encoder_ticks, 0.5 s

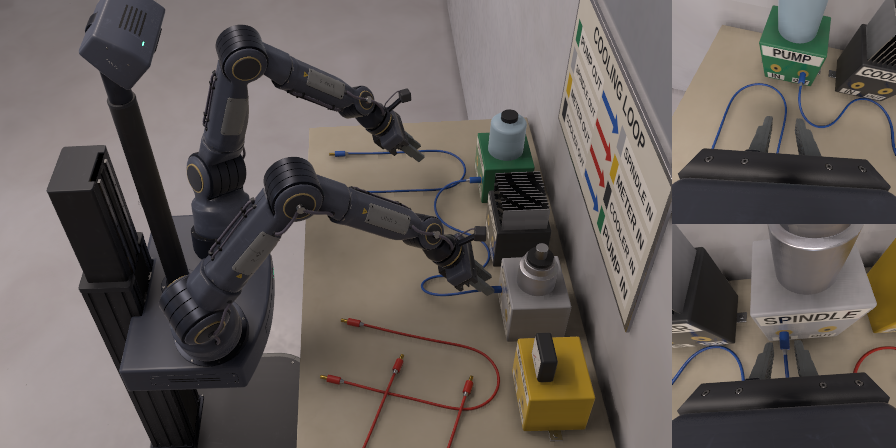R joints -34 51 -25 86 -36 16 -132, 658 -71 73, 63 1 -77, 1 -100 0, 29. L joints -48 28 -68 113 -129 -14 -52, 534 300 136, 64 9 -76, 13 -99 0, 32. Torso joints 488. Base. Camera 415 -1143 1386, -4 69 -72, 100 0 -6
1665,2623,1759,3029,1634,2234,542,29,1501,2372,1269,3336,586,1890,1453,32,488,0,0,2048

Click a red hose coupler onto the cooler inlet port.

1456,2489,1469,3338,1546,1931,572,29,1499,2374,1266,3335,585,1887,1456,32,487,0,0,2048
